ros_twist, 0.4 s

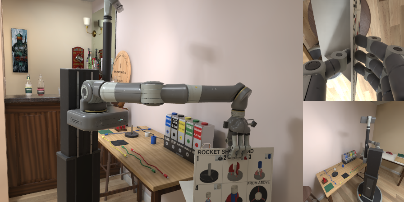R 693 344 239, 1 -1 -100, 83 -56 2, 0, tips 0 -11 174, 30 10 178, 0 11 177, -30 12 177. Base. Camera 1119 -687 622, -68 72 -15, 72 69 5

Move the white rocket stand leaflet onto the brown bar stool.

twist: {linear: {x: -0.007, y: 0.003, z: -0.054}, angular: {x: 0.00, y: 0.00, z: 0.00}}
gripper: {position: 0.000}
thumb: {thumb_x: 0.000, thumb_y: 0.000, thumb_z: 0.000}
index: {index_x: 0.000, index_y: 0.000, index_z: 0.000}
middle: {middle_x: 0.000, middle_y: 0.000, middle_z: 0.000}
ring: {ring_x: 0.000, ring_y: 0.000, ring_z: 0.000}
cmd_vel: {linear: {x: 0.000, y: 0.000}, angular: {z: 0.000}}
